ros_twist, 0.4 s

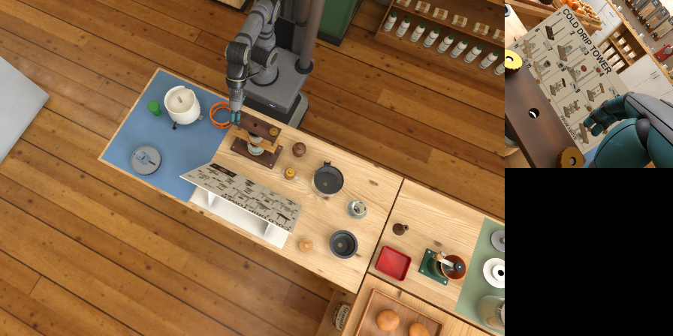R 440 98 297, 0 1 -100, 96 27 1, 53, tips 12 7 105, 18 72 105, 3 72 105. Base. Camera 848 397 1346, -23 -15 -96, -46 89 -3

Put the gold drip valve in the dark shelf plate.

twist: {linear: {x: 0.046, y: 0.210, z: 0.037}, angular: {x: 0.16, y: -0.07, z: -0.46}}
gripper: {position: 0.054}
thumb: {thumb_x: 0.000, thumb_y: 0.000, thumb_z: 0.000}
index: {index_x: 0.000, index_y: 0.000, index_z: 0.000}
middle: {middle_x: 0.000, middle_y: 0.000, middle_z: 0.000}
cmd_vel: {linear: {x: 0.000, y: 0.000}, angular: {z: 0.000}}
